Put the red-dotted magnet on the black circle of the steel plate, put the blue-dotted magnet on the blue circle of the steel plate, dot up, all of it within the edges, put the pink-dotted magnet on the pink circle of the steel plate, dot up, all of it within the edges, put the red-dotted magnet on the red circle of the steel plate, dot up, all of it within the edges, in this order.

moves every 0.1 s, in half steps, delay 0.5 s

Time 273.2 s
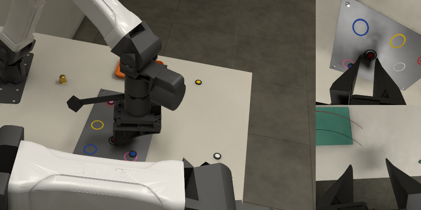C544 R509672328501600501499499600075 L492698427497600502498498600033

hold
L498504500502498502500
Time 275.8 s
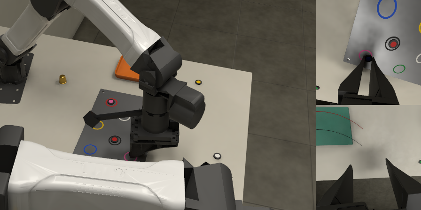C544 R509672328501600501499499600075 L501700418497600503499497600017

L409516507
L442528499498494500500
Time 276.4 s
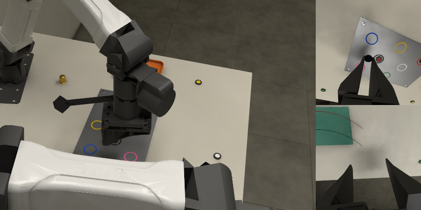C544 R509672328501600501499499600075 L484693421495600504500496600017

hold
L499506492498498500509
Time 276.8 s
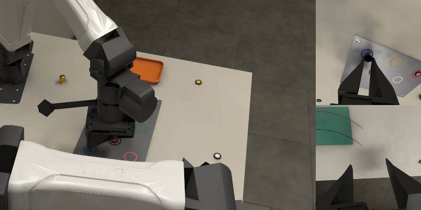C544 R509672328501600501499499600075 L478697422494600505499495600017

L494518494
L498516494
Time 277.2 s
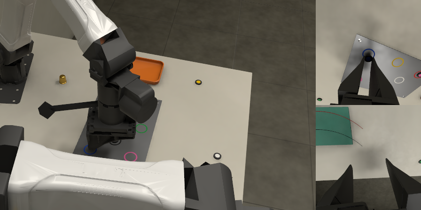C544 R509672328501600501499499600075 L478698421495600504499496600017

hold
hold
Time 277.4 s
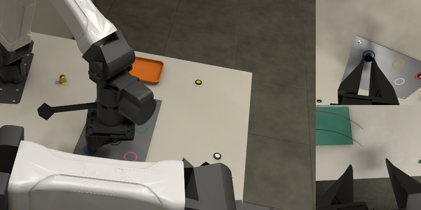C544 R509672328501600501499499600075 L477699421495600505499495600017

hold
L500492498
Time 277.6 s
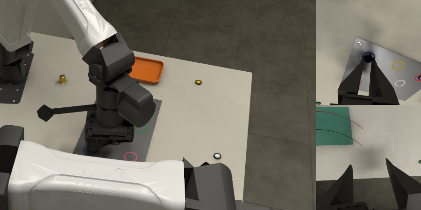C544 R509672328501600501499499600075 L477700421494600505499495600028

L502478502
L507460519
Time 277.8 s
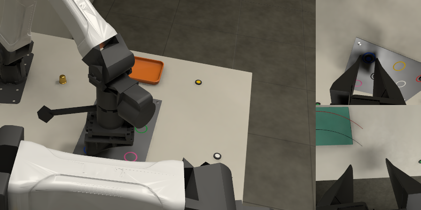C544 R509672328501600501499499600075 L477700421495600505499495600033

L509444539
L513444569
L513452595500502502500
L513466613
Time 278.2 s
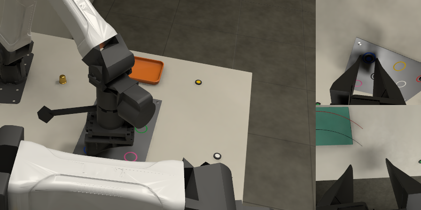C544 R509672328501600501499499600075 L477700421495600504499495600033

L514482624
L516500626
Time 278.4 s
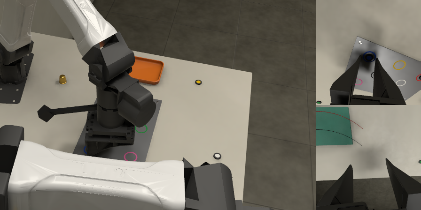C544 R509672328501600501499499600075 L478699421495600504498496600033

L519514620500510502500
L518528606
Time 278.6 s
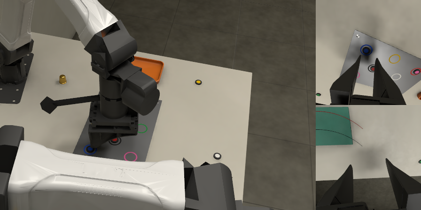C544 R509672328501600501499499600075 L480694424496600503496497600033

L520536584498512496500
L520536558
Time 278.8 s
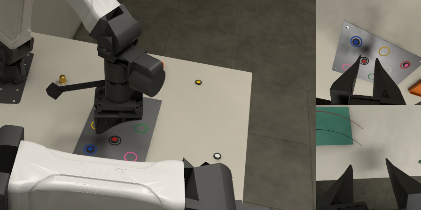C544 R509672328501600501499499600075 L482691434496600502494497600033

L517532533
L517522515
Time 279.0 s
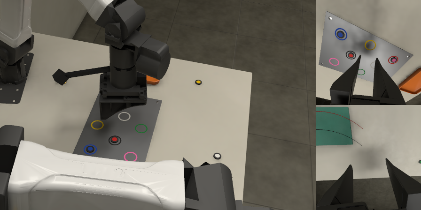C544 R509672328501600501499499600075 L483691441495600503493497600033

hold
hold
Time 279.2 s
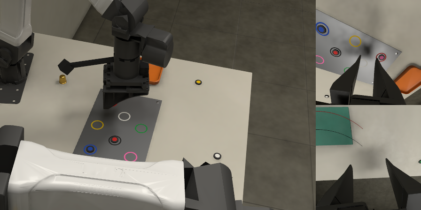C544 R509672328501600501499499600075 L483692450493600503493497600033

hold
L504510504
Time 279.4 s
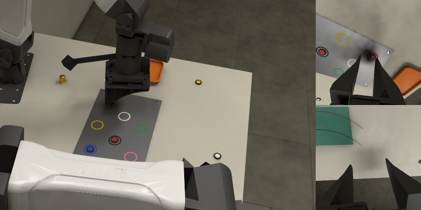C544 R509672328501600501499499600075 L484695456493600503494497600033

L503518508500502500497
L501520508
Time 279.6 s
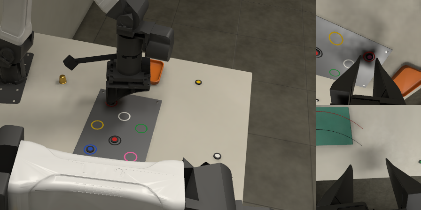C544 R509672328501600501499499600075 L484697457494600502496497600033

L504518506500500500500
L506514504
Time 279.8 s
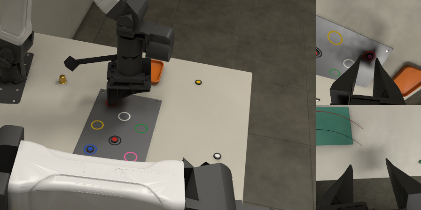C544 R509672328501600501499499600075 L485697457495600502497498600033

L506510504
hold
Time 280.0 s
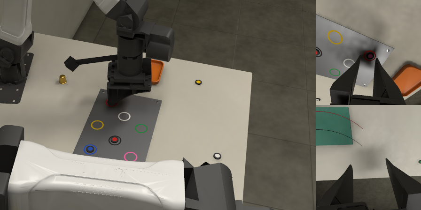C544 R509672328501600501499499600075 L485697457496600502497498600033

hold
L502504502
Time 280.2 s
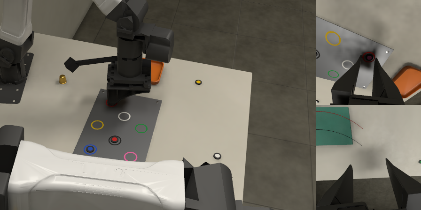C544 R509672328501600501499499600075 L485699458495600502497498600030

hold
L502504502502502500483
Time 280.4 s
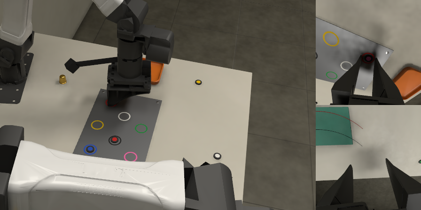C544 R509672328501600501499499600075 L485700458495600502496498600030

hold
L500504504502502500500
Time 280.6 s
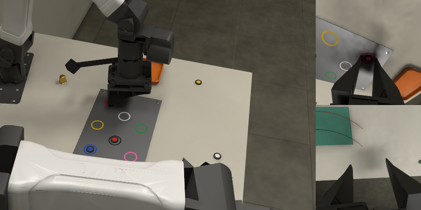C544 R509672328501600501499499600075 L486700459495600502496498600030

hold
L502502502
L502490500502502500495
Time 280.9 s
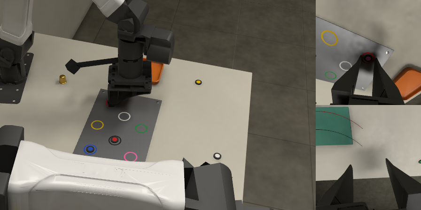C544 R509672328501600501499499600075 L486700459495600502496498600030

L504476494
L510458475
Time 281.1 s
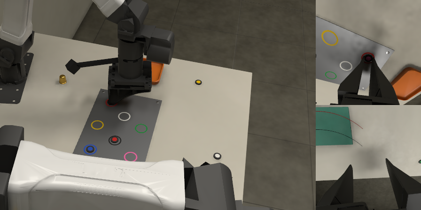C544 R509672328501600501499499600075 L486700458495600502496498600017

L514446451
L518446421
L522454399
L525468388
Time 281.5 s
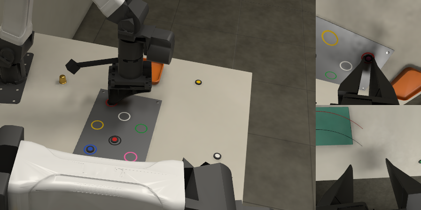C544 R509672328501600501499499600075 L486700458495600502496498600017

L525482384504494506500
L525498380
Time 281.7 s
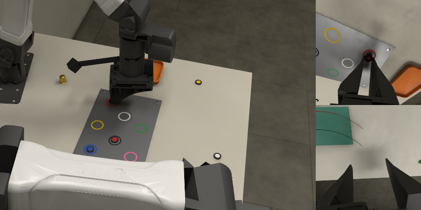C544 R509672328501600501499499600075 L487698457496600502498498600017

L523512381
L520526393
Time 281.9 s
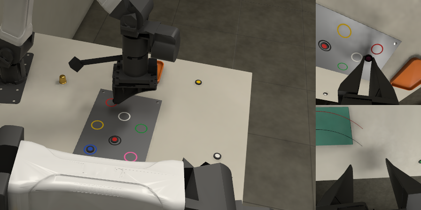C544 R509672328501600501499499600075 L490694452498600501500499600017

L517536413
L509538442
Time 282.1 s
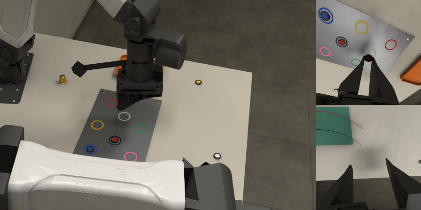C544 R509672328501600501499499600075 L493690443498600501501499600017

L503534466
L499524484
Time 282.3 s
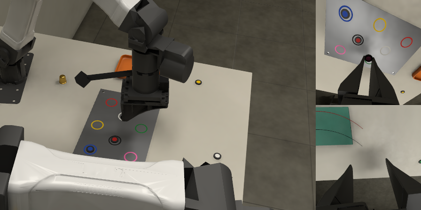C544 R509672328501600501499499600075 L496690434498600501501499600017

hold
hold
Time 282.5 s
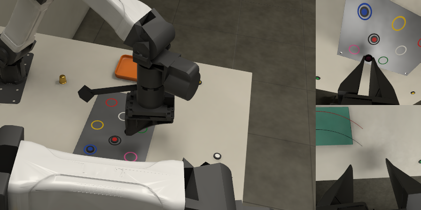C544 R509672328501600501499499600075 L499692423498600502501498600017

hold
L503510492498498500509
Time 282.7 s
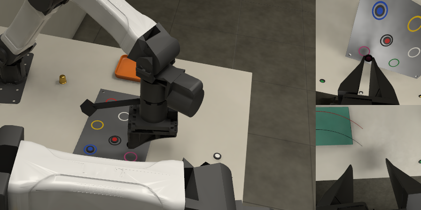C544 R509672328501600501499499600075 L500694419497600502500498600017

L503514490
L503518490
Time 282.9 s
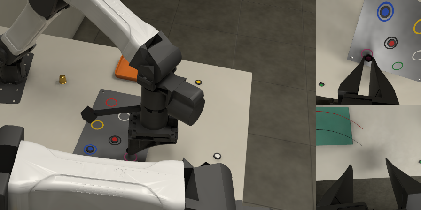C544 R509672328501600501499499600075 L500696418496600503499497600017

L501518492
L501518492
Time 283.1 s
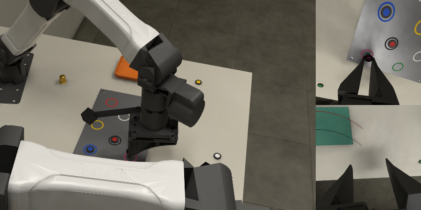C544 R509672328501600501499499600075 L500697417496600503499497600017

L500516494500498502516
L500514494
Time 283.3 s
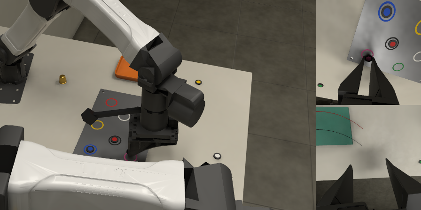C544 R509672328501600501499499600075 L500697417496600503499497600017

L500510494
L500504494498498500500
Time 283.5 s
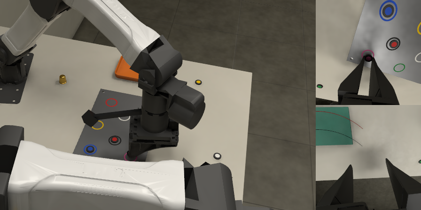C544 R509672328501600501499499600075 L500698417496600503499497600017

L500504494
hold
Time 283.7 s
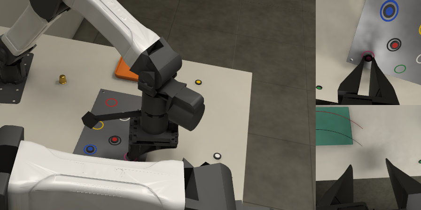C544 R509672328501600501499499600075 L500699417495600503499497600033

hold
L500490496
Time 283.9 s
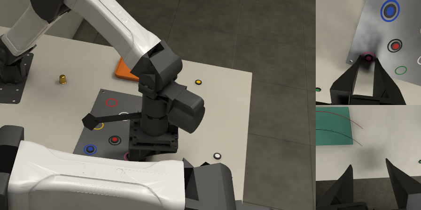C544 R509672328501600501499499600075 L500700417495600504499496600033

L496476502
L482458519
L467448540
L449464558
L445490564
L456512551498502502500
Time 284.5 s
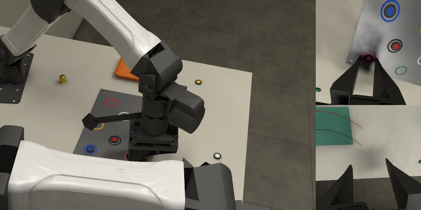C544 R509672328501600501499499600075 L500700417495600504499496600033

L476522528
L495520508
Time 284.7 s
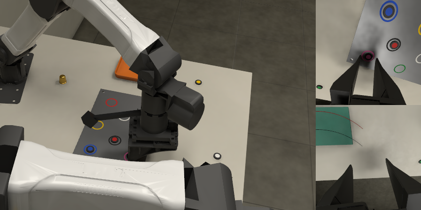C544 R509672328501600501499499600075 L499696419497600503498497600033

hold
hold
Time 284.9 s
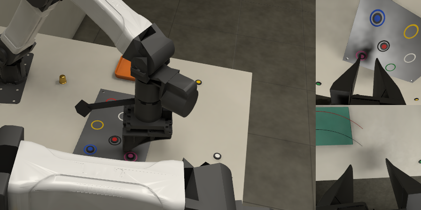C544 R509672328501600501499499600075 L495694423495600503497497600033

hold
L504506496498502500500
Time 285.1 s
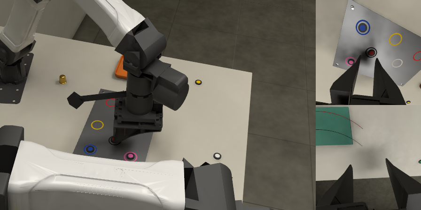C544 R509672328501600501499499600075 L491695428493600505497495600033

L500514500498502502497
L498516502500502502497
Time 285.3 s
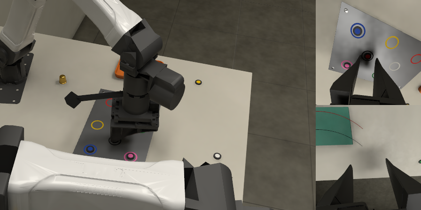C544 R509672328501600501499499600075 L490697429494600504497496600033

L498518502
L500514500
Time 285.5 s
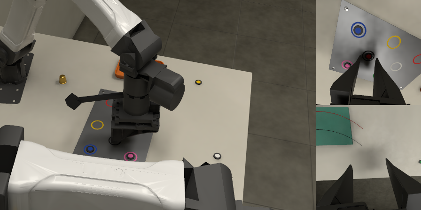C544 R509672328501600501499499600075 L490697428494600504497496600033

L502512500
hold
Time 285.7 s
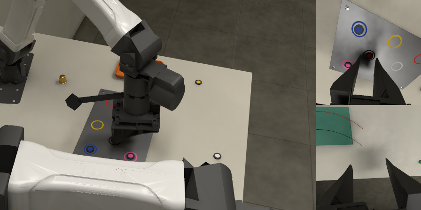C544 R509672328501600501499499600075 L491697428495600503497496600033

hold
hold
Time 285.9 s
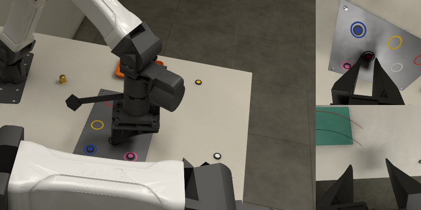C544 R509672328501600501499499600075 L490699428494600504497496600030

L500504498
hold
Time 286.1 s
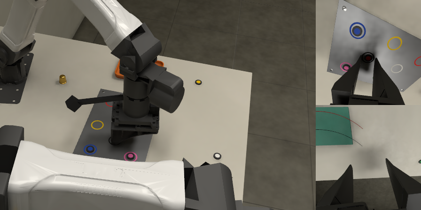C544 R509672328501600501499499600075 L490699429494600504497496600030

L500506498
L500506500500500502483
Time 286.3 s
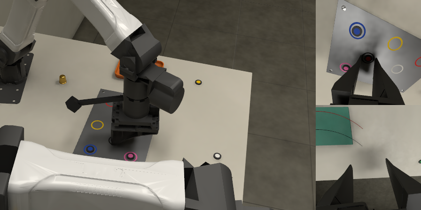C544 R509672328501600501499499600075 L490700429494600504497496600030

hold
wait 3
L500492502498502502495
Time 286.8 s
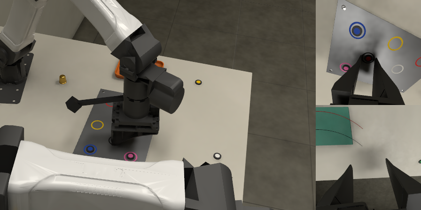C544 R509672328501600501499499600075 L490700428494600504498496600030

L500480506
L498462524498502500500
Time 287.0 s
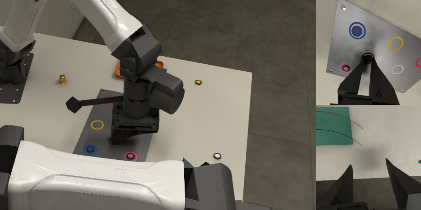C544 R509672328501600501499499600075 L490700429494600504497496600017

L493448544
L486448571
L481458595500504502500
L477478611500504504500
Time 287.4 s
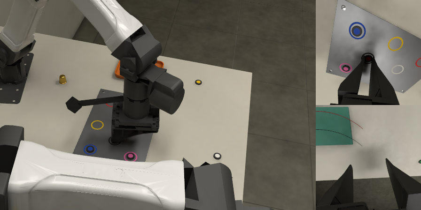C544 R509672328501600501499499600075 L490700429494600504497496600017

L479494617498506502500
L484512605
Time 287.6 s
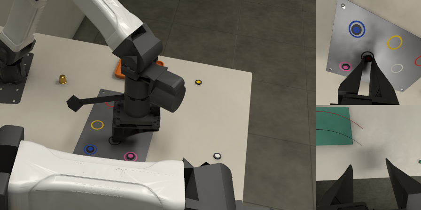C544 R509672328501600501499499600075 L491699429494600503497496600017

L489526587
L499532558
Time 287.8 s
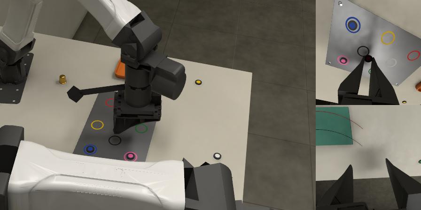C544 R509672328501600501499499600075 L491694433496600502496498600017

L505530535
L511522517
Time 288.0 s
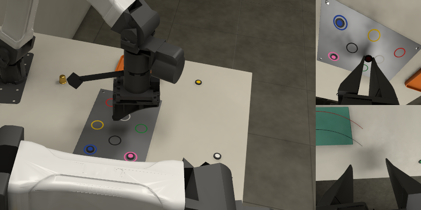C544 R509672328501600501499499600075 L489692441495600502495497600017

hold
hold
